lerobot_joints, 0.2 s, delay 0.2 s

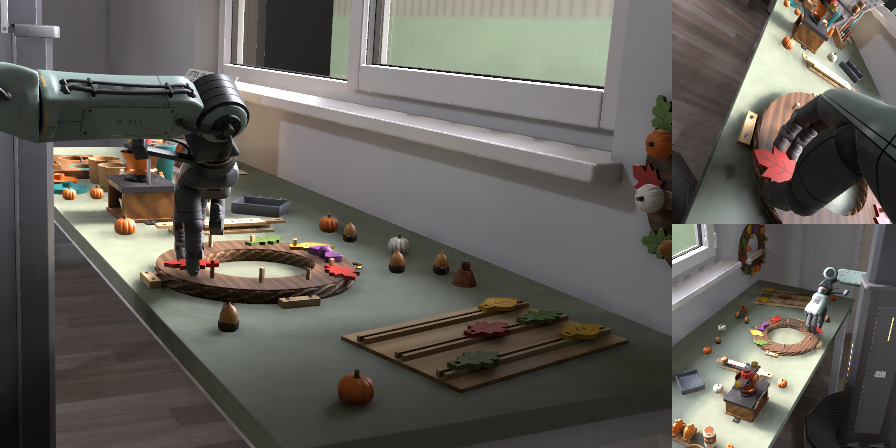R joints -73 -21 111 35 -79 -74, 38 279 54, 0 0 -100, -81 59 0, 41, tips 20 25 149, 31 86 150, 8 85 150, -13 51 67. Torso joints 762. Base. Camera 1035 -559 380, -64 74 -20, 75 66 5
{"j1.pos": -72.8, "j2.pos": -20.7, "j3.pos": 110.5, "j4.pos": 35.4, "j5.pos": -78.5, "j6.pos": -74.5, "grip.pos": 36, "thumb_x.pos": 19.6, "thumb_y.pos": 25.3, "thumb_z.pos": 148.9, "index_x.pos": 31.4, "index_y.pos": 86.1, "index_z.pos": 150.3, "middle_x.pos": 8.2, "middle_y.pos": 84.9, "middle_z.pos": 149.7, "ring_x.pos": -13.4, "ring_y.pos": 50.8, "ring_z.pos": 67.5, "t1.pos": 761.7, "forward.pos": 0.0, "left.pos": 0.0, "turn_left.pos": 0.0}

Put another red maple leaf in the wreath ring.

{"j1.pos": -72.9, "j2.pos": -20.6, "j3.pos": 109.4, "j4.pos": 35.5, "j5.pos": -77.7, "j6.pos": -75.1, "grip.pos": 23, "thumb_x.pos": 21.3, "thumb_y.pos": 42.4, "thumb_z.pos": 145.8, "index_x.pos": 30.1, "index_y.pos": 75.7, "index_z.pos": 148.3, "middle_x.pos": 8.0, "middle_y.pos": 77.8, "middle_z.pos": 147.7, "ring_x.pos": -13.4, "ring_y.pos": 50.8, "ring_z.pos": 67.4, "t1.pos": 761.7, "forward.pos": 0.1, "left.pos": 0.0, "turn_left.pos": 0.0}
